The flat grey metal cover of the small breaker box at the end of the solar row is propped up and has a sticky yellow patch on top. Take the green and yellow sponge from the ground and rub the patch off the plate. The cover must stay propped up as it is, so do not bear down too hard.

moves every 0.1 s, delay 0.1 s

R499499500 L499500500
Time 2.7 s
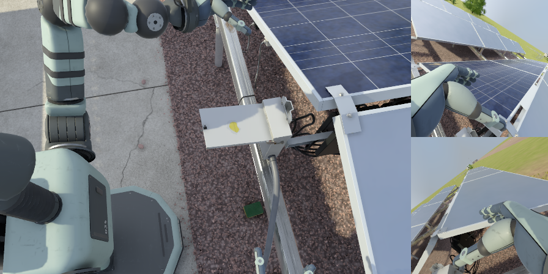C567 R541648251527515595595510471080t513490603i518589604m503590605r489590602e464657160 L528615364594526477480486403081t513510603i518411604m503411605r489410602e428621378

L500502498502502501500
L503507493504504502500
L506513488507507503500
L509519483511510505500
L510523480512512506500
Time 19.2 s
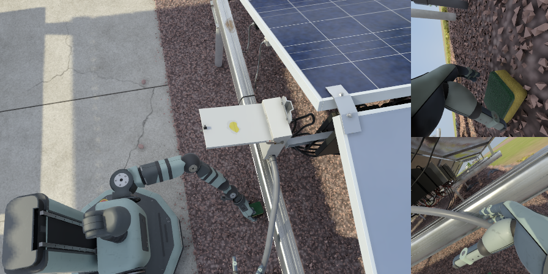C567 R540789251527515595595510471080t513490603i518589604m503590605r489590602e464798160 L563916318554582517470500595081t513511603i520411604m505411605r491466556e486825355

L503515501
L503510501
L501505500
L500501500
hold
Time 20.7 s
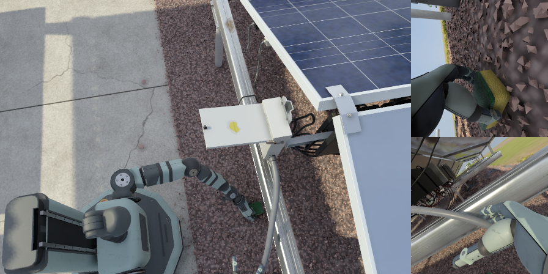C567 R540789251527515595595510471080t513490603i518589604m503590605r489590602e464798160 L564922319555582517470500595059t513497604i520426605m505426605r491466556e486832352

Lt503459490i499520497m499519496
Lt503469492
Lt502482495i500514498m500512498r500500498
Lt501493498i500509499m500508499r500500498
Lt500496500i500507500m500505500r500500498
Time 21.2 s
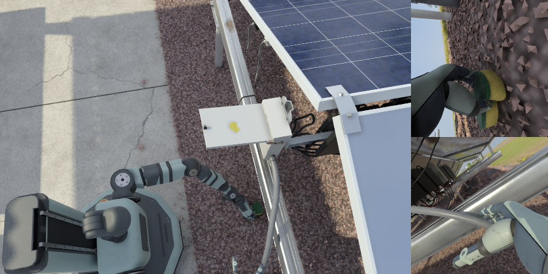C567 R540788251527515595595510471080t513490603i518589604m503590605r489590602e464798160 L564922319555582517470500595025t513475603i519438604m505438604r492466552e486832352

Lt500498500i500505500m500504500r500500498
Lt500498500i500504500m500503500r500500498
L499498500t500498500i500504500m500503500r500499498
L498493499t500497500i500503500m500502500r500499500
L497485497501499500500t500496500r500499501
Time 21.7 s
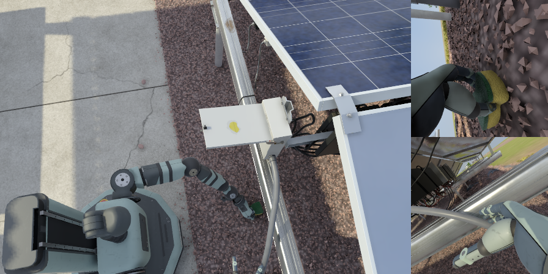C567 R540789251527515595595510471080t513490603i518589604m503590605r489590602e464798160 L564922318555582517470500595035t512484605i520437606m505437605r491466549e486832352

L497473489t500495499r500500503e502474504
L496464482501498501500e503468502
Re501501500 L495457478502495502500t501494499r500501503e503461497
L493454477503493503500m500502500e502458493
L490452479503492503500
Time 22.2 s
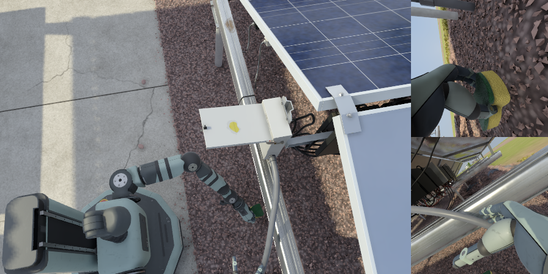C567 R540788251527515595595510471080t513490603i518589604m503590605r489590602e464798160 L562906311552582522465497593039t512488605i520436606m505436605r492466552e487818354

L488452482503492503500t500493500r500500501
L486451484504493503500i500503499
L484451486504493503500r500500501
L482451488503493503500
L481452490503494503500t501493499e488464492
